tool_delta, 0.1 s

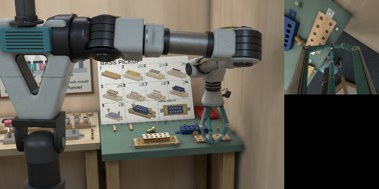R 250 633 1566, 0 100 0, 12 0 -99, 17, tips 0 -15 200, 13 7 199, -13 8 199. Base. Camera 653, -1 27 96, 100 3 0

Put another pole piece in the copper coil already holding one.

R500500500500500500494t500506500i496498500m504498500 B500500500
